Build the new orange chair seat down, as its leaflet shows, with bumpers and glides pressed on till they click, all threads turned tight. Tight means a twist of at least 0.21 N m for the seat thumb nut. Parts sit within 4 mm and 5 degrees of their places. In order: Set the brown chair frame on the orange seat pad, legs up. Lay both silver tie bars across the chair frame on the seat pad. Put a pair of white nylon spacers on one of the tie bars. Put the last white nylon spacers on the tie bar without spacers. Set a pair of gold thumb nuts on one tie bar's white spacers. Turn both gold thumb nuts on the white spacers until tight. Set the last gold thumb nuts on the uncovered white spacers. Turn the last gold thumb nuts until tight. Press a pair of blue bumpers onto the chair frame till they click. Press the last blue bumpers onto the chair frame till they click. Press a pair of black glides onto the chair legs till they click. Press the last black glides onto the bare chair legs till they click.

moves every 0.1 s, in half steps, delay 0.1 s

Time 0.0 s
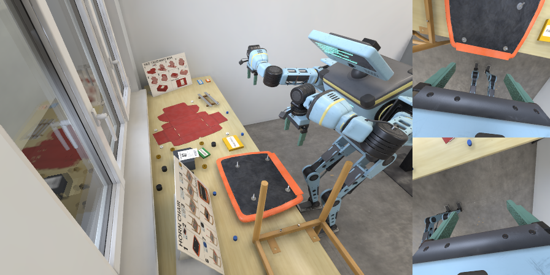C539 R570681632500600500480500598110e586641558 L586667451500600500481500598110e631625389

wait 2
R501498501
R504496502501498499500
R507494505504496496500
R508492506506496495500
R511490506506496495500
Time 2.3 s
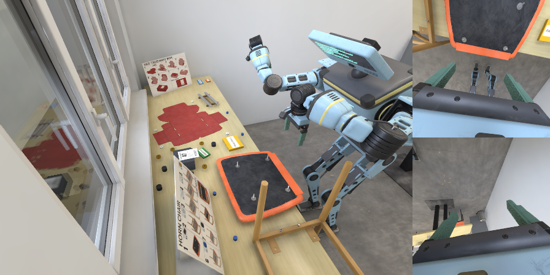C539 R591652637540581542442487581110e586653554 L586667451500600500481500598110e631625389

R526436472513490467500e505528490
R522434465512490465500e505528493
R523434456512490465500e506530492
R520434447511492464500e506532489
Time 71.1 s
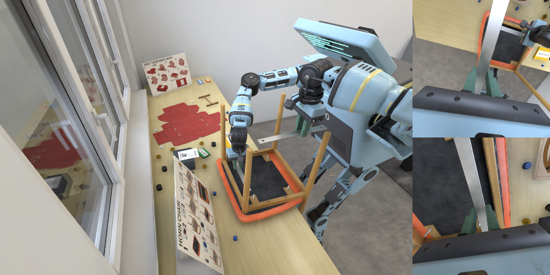C539 R525717452500600500403500477021e547634521 L572627405500600500474500597021e623581348

hold
R501500499
hold
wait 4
R512504495
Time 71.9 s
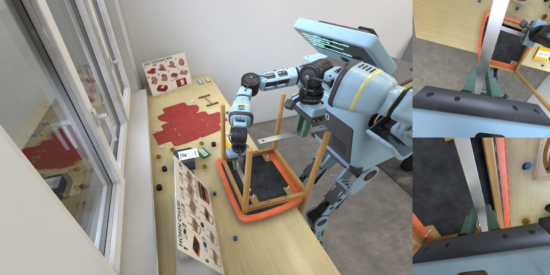C539 R525717451500600500403500477021e547634521 L572627405500600500474500597021e623581348

R522512489
R528516486500498500500
R526514487
R519514491e501502492
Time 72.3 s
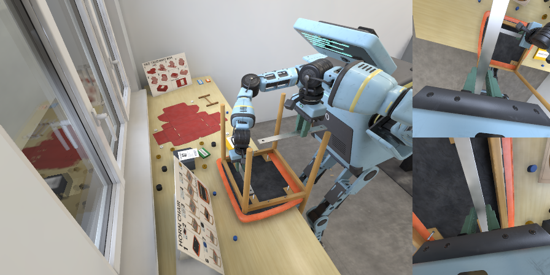C539 R529719449500600500403500477021e547635519 L572627405500600500474500597021e623581348

R512516495e501502492
R506514498
R501512499
R500512500
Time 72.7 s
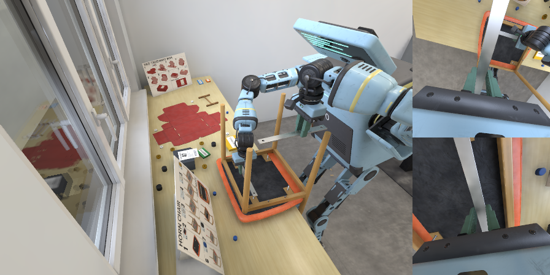C539 R532722448500600500403500477021e547636518 L572627405500600500474500597021e623582348

R500510500
hold
hold
R500500500
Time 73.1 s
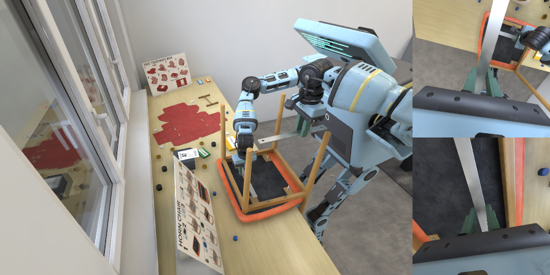C539 R532724448500600500403500477021e547638517 L572627405500600500474500597021e623582348

hold
R500502500
R500508500
R500516500
R500520500
R499520501
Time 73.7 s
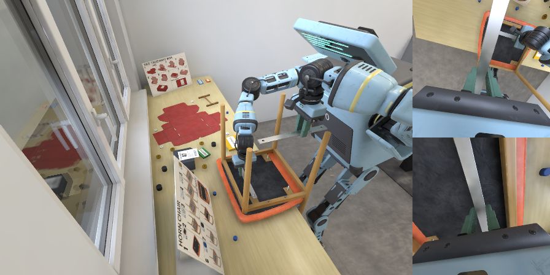C539 R532726448500600500403500477021e547639517 L572627405500600500474500597021e623582348

R499516501
R500514500
hold
R500504500
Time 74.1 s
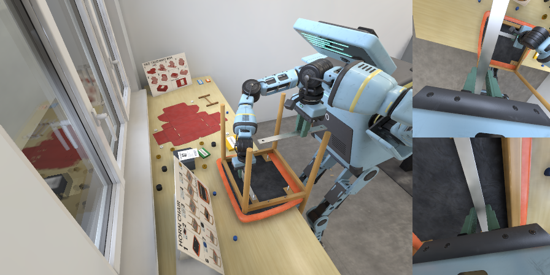C539 R532730448500600500403500477021e548641516 L572627405500600500474500597021e623582348

hold
hold
R501500501501500501513
hold
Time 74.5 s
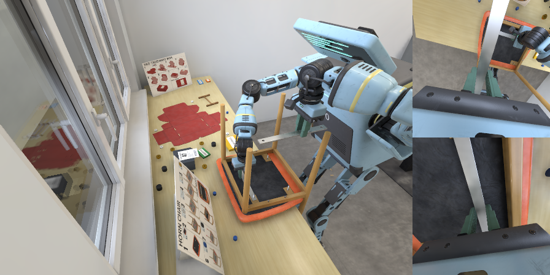C539 R532730448500600499403500476021e548642516 L572627405500600500474500597021e623582348

R500500500
hold
hold
hold
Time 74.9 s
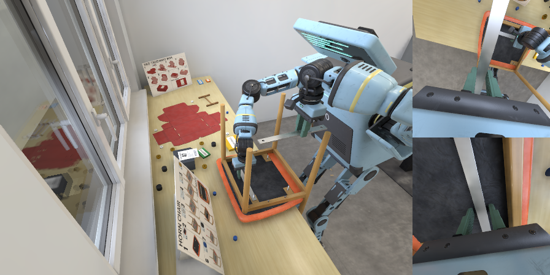C539 R532731448499600500403499476034e548642516 L572627405500600500474500597021e623582348

R500476500
R499450501
R493430504e493454514
R488422508500502497500e493450517
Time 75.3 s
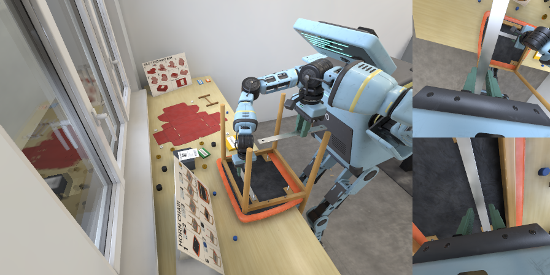C539 R532724448499600500403499477034e547639518 L572627405500600500474500597021e623582348

R478412517499506499500e494448527
R474414528500514500500e496450538
R489422533500524500500e499454541
R515442535501534499500e502462544
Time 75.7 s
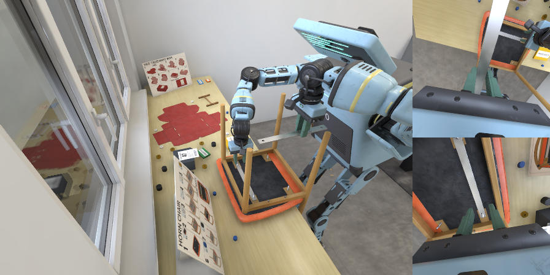C539 R527705453499600499401499484034e546627524 L572627405500600500474500597021e623581348

R525448534501538499500e503464543
R526450533500538500500e505464541
R526450533500538500500e507464542
R528450534501538499500e509466540
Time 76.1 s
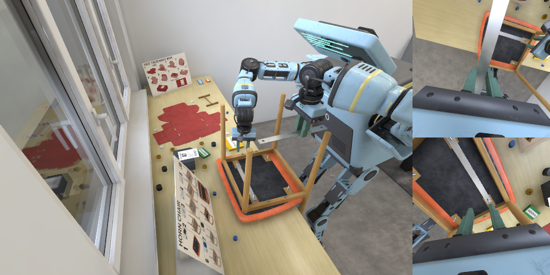C539 R532693460499600500401499512034e547619533 L572627405500600500474500597021e623582348

R526446533500538497500e510466539
R525444531500538497500e512466538
R524438530500538500500e515462538
R524438530500538500500e516462534
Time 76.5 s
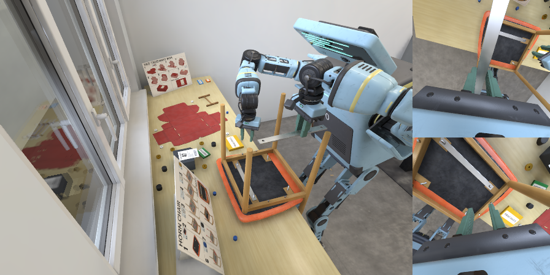C539 R538681468500600500409500541034e549611542 L572627405500600500474500597021e623581348

R522434528501538499500
R520426528501538499500
R520424528500536500500
R520420525500538500500
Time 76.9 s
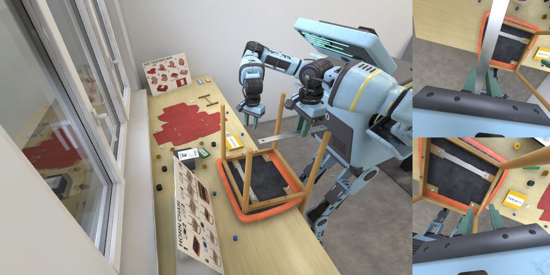C539 R543666474500600500424500565034e553603550 L572627405500600500474500597021e623581348

R518416524501538499500e524456524
R518414524501538499500e529454520
R517412522500538500500e531454523
R517416522499536499500e531458520
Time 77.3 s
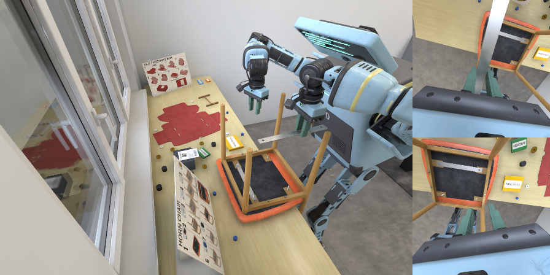C539 R547647479500600500446500584034e558594556 L572626405500600500474500597021e623581348

R517418522500534500500
R516418521500534500500
R512442516501526499500
R506464510501516499500
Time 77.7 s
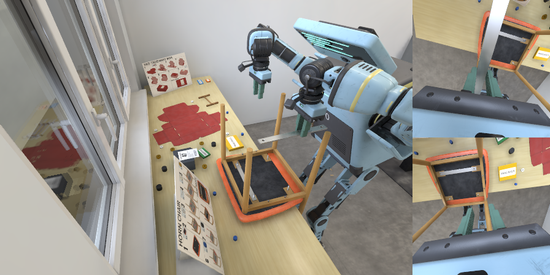C539 R550630484500600499470501595034e565585560 L572627405500600500474500597021e623581348

R502482506500508500500
hold
hold
hold
hold
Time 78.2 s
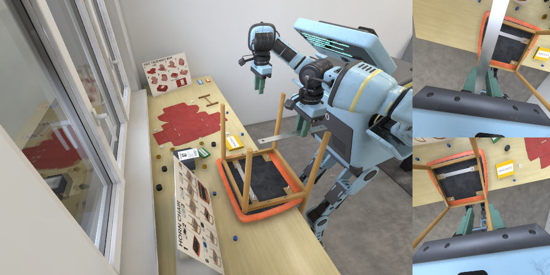C539 R551626485500600499475500597034e567584561 L572627405500600500474500597021e623581348

hold
R499500499
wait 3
L501500507500508500500
L502502514500518500500
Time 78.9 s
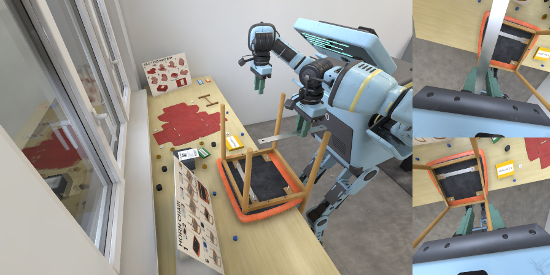C539 R551626485500600499474500597034e567584560 L572627405500600500475500597021e623581348

L500504521500528500500
L501504526500534500500
L502504530500538500500
L502504530500538500500
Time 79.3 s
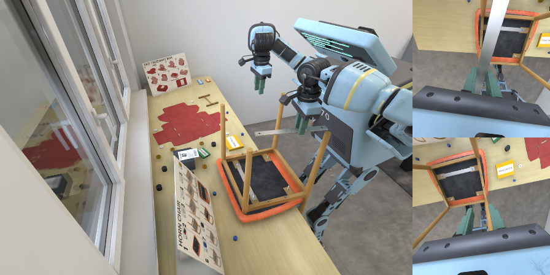C539 R551626485500600499474500597034e567584560 L572627410500600500497500600021e620582350

L501504528500538500500
L503506527500538500500e485500513
L502506530501538501500e485500513
R500500500 L502504530500538500500e482502513
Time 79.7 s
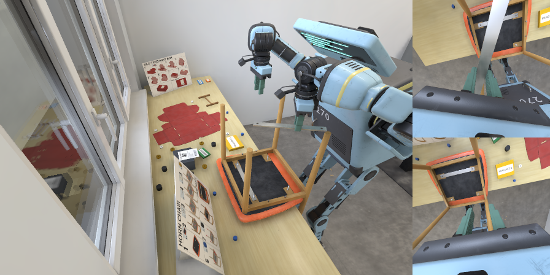C539 R551627485500600500474500597034e567584560 L573629417500600500526500596021e616583353

L501502528500538500500e479504516
L501506528500538500500e482502516
L502506530500538500500
L504502529500538500500
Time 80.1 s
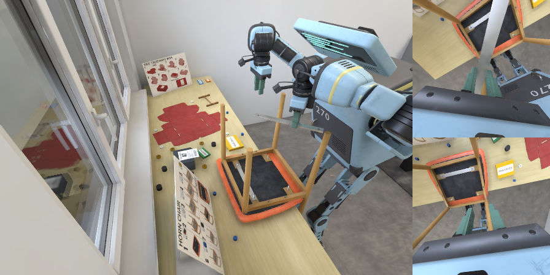C539 R550627485500600500474500597034e566584560 L573630423500600500553500585021e612583356

L504504529500538500500
L502504530500538500500
L501506528501536499500
L501506528503538500500
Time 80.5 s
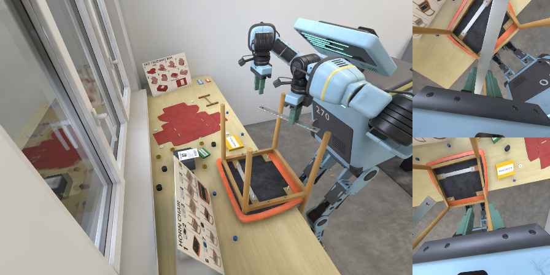C539 R551626485500600499474500597034e567584560 L574631429500600499573500568021e607585360

L502512530501538501500
L502522530500538500500e479508521
L502544530500536500500
L503570527500534500500
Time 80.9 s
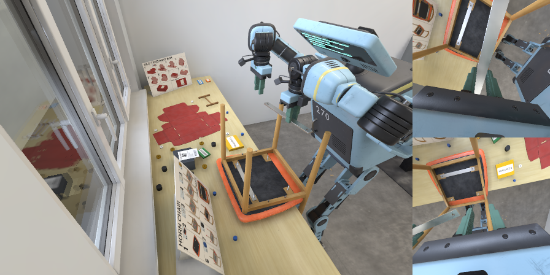C539 R551626485500600499474500597034e567584560 L574635436500600500591500541021e602587364

L502592520500528500500
L501604513500518500500e473546505
R500500500 L502610506501510501500e479546500
L503610503e479554497
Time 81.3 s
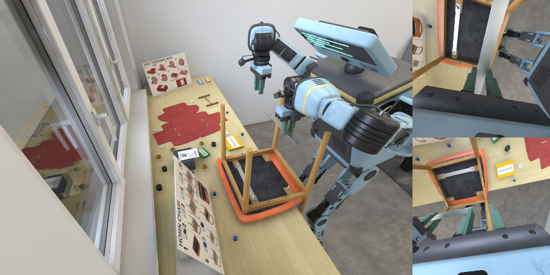C539 R550626485500600499474500597034e567583560 L574656440500600500597500524021e596596366

L501610501e479556500
L500610500500500500500e480554504
L500610500e481556506
L503610500e483562507
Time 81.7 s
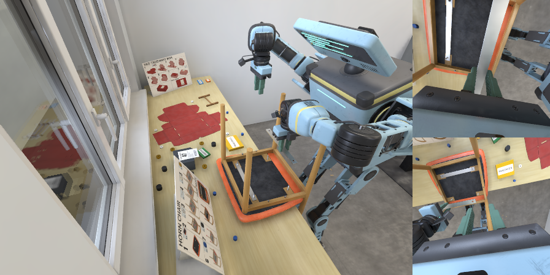C539 R550627485500600499474500597034e567584561 L574680440500600500597500523021e591608366

L501608499e485562508
L501606499e487562512
L500600500e489560512
L500588500e492554512
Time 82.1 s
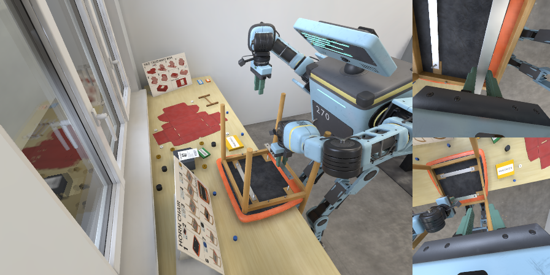C539 R550627485500600499474500597034e567584561 L574704440500600500597500523021e587622368

L501568501
L500546500
L499520499
L501506499
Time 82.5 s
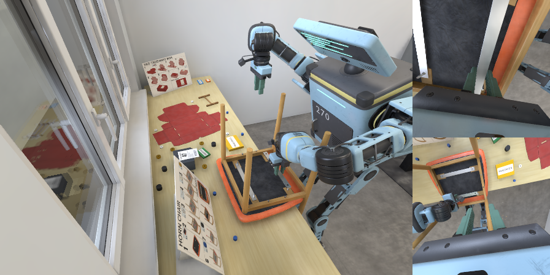C539 R550626485500600499474500597034e567584561 L574717440500600500597500523021e586631370

hold
hold
L508504509499500499500
L513508518497500500500
L517510522497500500500
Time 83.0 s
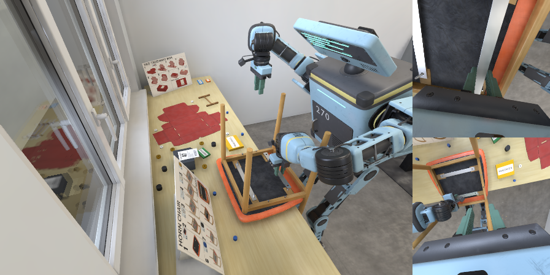C539 R550627485500600499474500597034e567584561 L575718441500600500597500523021e586632371

L517510519496500498500
L512512513
L505512506
L501512501
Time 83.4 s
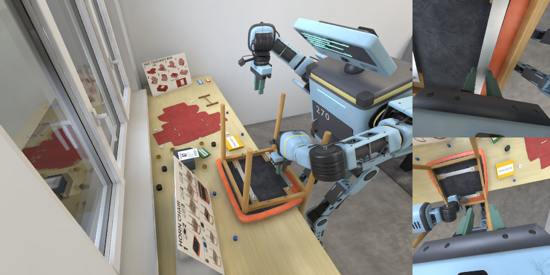C539 R550627485500600499474500597034e567584560 L578720445501600497597500524021e584634376

L500512500
L500510500
L500508500
L500506500
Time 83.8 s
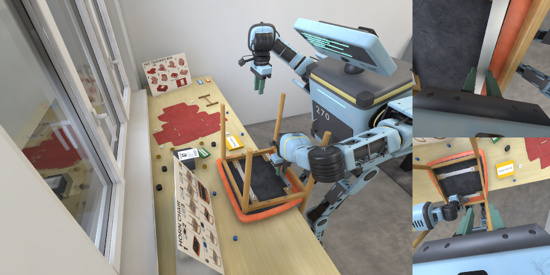C539 R550627485500600499474500597034e567584560 L578723445501600497597500524021e584636377

hold
hold
hold
L500486500
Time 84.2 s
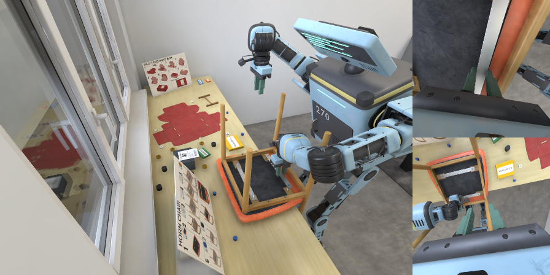C539 R550627485500600499474500597034e567584561 L578724445501600497597500524021e584637377

L500472500
L500468500e499474499
L497472497
L491482490
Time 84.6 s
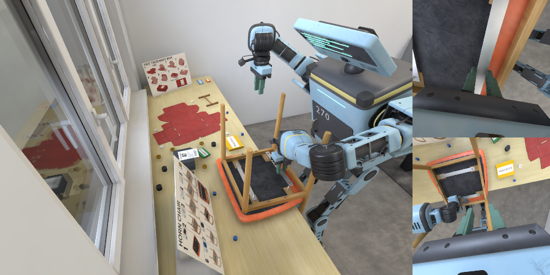C539 R551627485500600499474500597034e567584561 L578719445501600497597500524021e584634376

L483494481
L480502478
L483502481
L492502488
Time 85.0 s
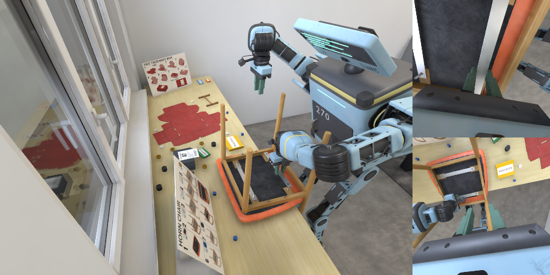C539 R550627485500600499474500597034e567584561 L575717441501600497597500524021e585632373

hold
L500500500
hold
L501500501
L506502510
L514506519
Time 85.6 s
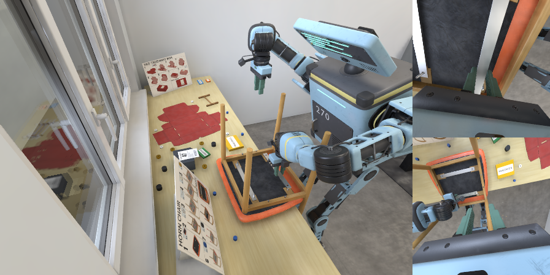C539 R550627485500600499474500597034e567584561 L574718440501600497597500524021e585632372

L517510522
L519512521
L512512513
L505512506
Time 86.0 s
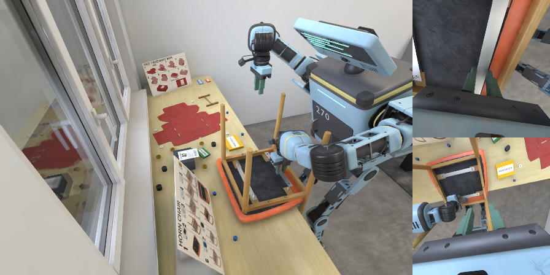C539 R550627485500600499474500597034e567584561 L578720444501600497597500524021e584634376

L501512501
L501510501
L499510501
L500508500
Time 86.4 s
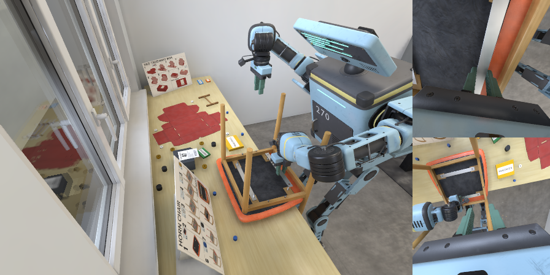C539 R550627485500600499474500597034e567584560 L578722445501600497597500524021e584636377

L500504500
hold
L500500500
hold
L500502500
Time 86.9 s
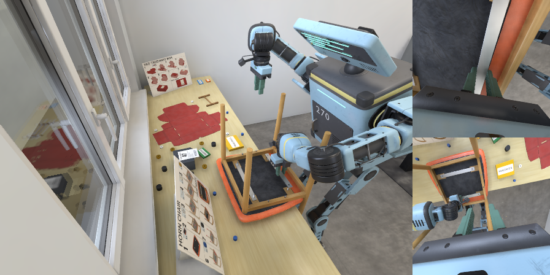C539 R550627485500600499474500597034e567584561 L578724445501600497597500524021e584637377

L500508500
L500516500
L500518500
L500518500
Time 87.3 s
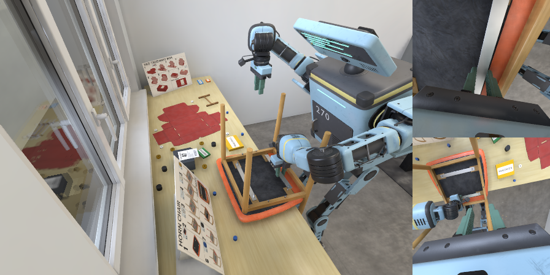C539 R550627485500600499474500597034e567584560 L578726445501600497597500524021e584638377

L500518500e498506507
L500516500
L500508500
hold
